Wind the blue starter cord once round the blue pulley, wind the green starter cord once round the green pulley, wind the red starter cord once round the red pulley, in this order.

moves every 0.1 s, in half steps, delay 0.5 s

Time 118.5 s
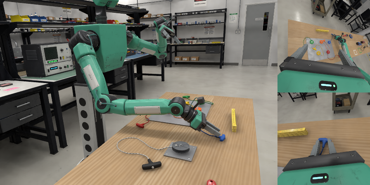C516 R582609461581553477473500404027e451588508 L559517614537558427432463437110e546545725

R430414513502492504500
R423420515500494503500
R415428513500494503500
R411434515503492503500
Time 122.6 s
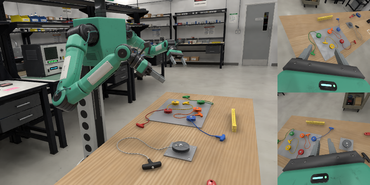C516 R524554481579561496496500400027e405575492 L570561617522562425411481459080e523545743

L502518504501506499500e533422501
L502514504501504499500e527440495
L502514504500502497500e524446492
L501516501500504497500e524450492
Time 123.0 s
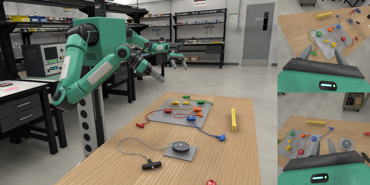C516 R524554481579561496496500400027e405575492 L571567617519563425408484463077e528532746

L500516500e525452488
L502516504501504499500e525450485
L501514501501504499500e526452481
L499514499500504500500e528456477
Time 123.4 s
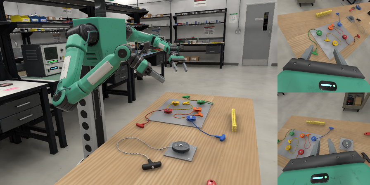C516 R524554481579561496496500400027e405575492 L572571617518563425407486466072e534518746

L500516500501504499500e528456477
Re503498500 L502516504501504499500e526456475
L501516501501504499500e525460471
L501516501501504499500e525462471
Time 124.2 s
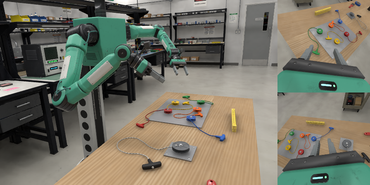C516 R524554481579561496496500400027e405575492 L574578618515563424405488471072e543499738

L510570496503514491500e532528458
R497498503 L510584490501516490500e529562461
Re503502500 L510582487501514490500e522570468
Re501500501 L505562486501510493500e514560477
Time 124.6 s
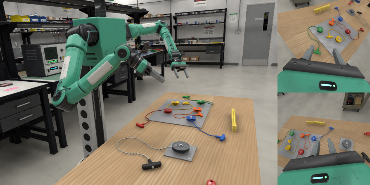C516 R524554481579561496496500400027e405575492 L576585618513563424403491476066e550491729

L503534489500504494500
L498512496500502497497
L497500500500500500497
L499498501500500500500
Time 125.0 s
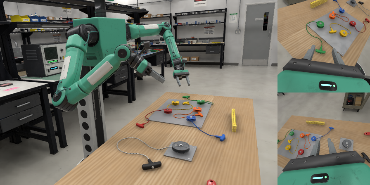C516 R524554481579561496496500400027e405575492 L578601615509563423401498486060e556500721

hold
L500498500
hold
hold
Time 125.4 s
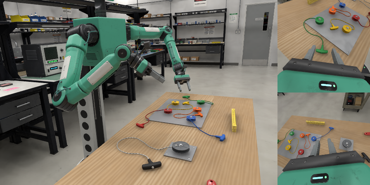C516 R524554481579561496496500400027e405575492 L579606614509563423401500489057e557505720

hold
hold
hold
L496496502
hold
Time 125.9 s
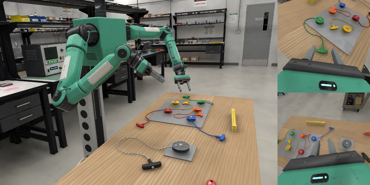C516 R524554481579561497496500400027e405575492 L579606614509563423401500489057e557505720

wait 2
L500510486500500500473
L504522473
L503530467
L504528470e505544480
L501526479e503538486
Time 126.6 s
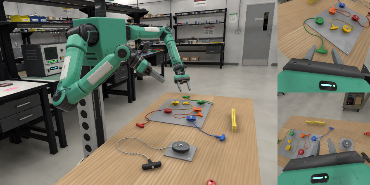C516 R524554481579561497496500400027e405575492 L579605614509563423401500489057e556505720

L501526487
L500522492
L498518493
hold
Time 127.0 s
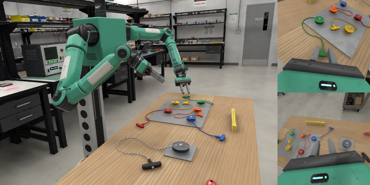C516 R524554481579561497496500400027e405575492 L580611607509563423401500489030e558512716

L499502499
L499498501
L499498501500500500470
L499498501
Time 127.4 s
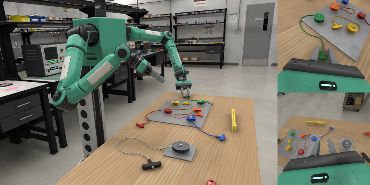C516 R524554481579561497496500400027e405575492 L580616605509563423401500489030e558518714

hold
hold
hold
hold
L497474503
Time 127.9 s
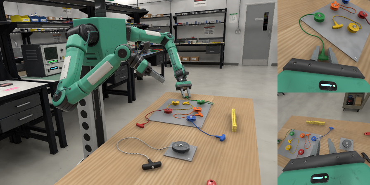C516 R524554481579561496496500400027e405575492 L580616605509563423401500489020e559518713

L495446511
L485426530501494499500
L470424552500486500500
L455440573500480500500
L443458586500476500500
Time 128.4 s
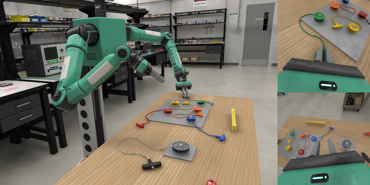C516 R524554481579561497496500400027e405575492 L580616605509563423401500489010e559517714

L435478585500478500500
L432488574500482500500
L442494544
L455498518
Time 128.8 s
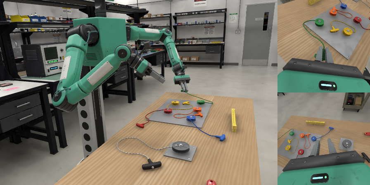C516 R524554481579561497496500400027e405575492 L577602613514563424402500482010e550510730

L473500502
hold
hold
hold
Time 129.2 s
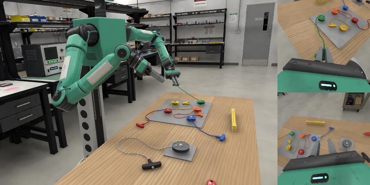C516 R524554481579561496496500400027e405575492 L564598629525564427405500468010e532514748

L474498486500502500500
L454498467500508500500
L434496442501516501500
L423492424501524501500
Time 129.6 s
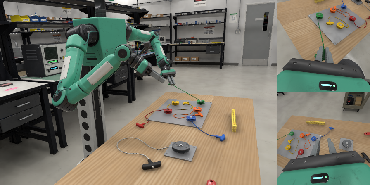C516 R524554481579561497496500400027e405575492 L560598630525563427405500468010e531515749

L423488410500528500500
L430488403500530500500
L440488398500528500500
L450486396500526500500
